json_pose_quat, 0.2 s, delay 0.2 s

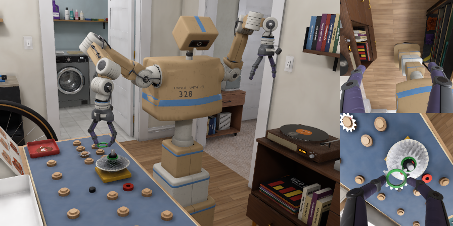R 256 -560 1021, 0 -1 -100, 72 70 -1, 42, tips 0 -29 146, 0 29 147. L 361 193 1273, 0 0 -100, 0 -100 0, 126, tips 0 75 146, 0 -74 147. Base. Camera 1430 -945 1540, -82 49 -30, 50 87 5
{"right": {"position": [0.256, -0.560, 1.021], "rotation": [0.004, 0.389, 0.921, -0.006], "gripper": 0.042, "thumb": [0.000, -0.029, 0.146], "index": [0.000, 0.029, 0.147]}, "left": {"position": [0.361, 0.193, 1.273], "rotation": [0.000, -1.000, 0.000, -0.001], "gripper": 0.126, "thumb": [0.000, 0.075, 0.146], "index": [0.000, -0.074, 0.147]}, "base": [0.000, 0.000, 0.000]}

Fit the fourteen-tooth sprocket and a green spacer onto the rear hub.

{"right": {"position": [0.270, -0.521, 1.020], "rotation": [0.002, 0.389, 0.921, 0.000], "gripper": 0.027, "thumb": [0.000, -0.018, 0.143], "index": [0.000, 0.012, 0.142]}, "left": {"rotation": [-0.001, -1.000, 0.000, -0.001]}}
